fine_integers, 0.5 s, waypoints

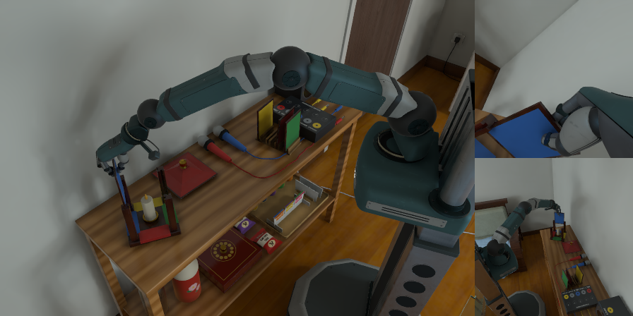R 793 277 263, 21 -14 -97, 80 59 9, 1, tips 15 38 124, 24 53 126, 6 55 125. Camera 180 909 1052, 26 -69 -68, -94 -35 -1
79349,27703,26282,13214,25694,-412,77,1469,3806,12393,2384,5297,12586,624,5467,12538

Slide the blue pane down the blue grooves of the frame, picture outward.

79335,27709,17877,13208,25698,-402,0,1570,4604,12095,2308,4874,12467,597,5133,12407
